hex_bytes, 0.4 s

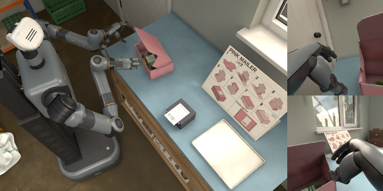R -114 1098 879, 62 61 50, 78 -40 -48, 30, tips 17 23 124, 26 70 125, 6 70 125, -13 40 67. L -183 1147 1133, 65 75 13, -42 50 -75, 80, tips 17 2 124, 28 -95 124, 6 -95 124, -13 -40 66. Base. Camera 1288, -6 86 51, 100 7 0

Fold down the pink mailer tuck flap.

A7378A70681068A4C1AF380080080080080080080080080080080080077D6BC9116E66D4D8B29B800800800800800800800800800800800800800800800
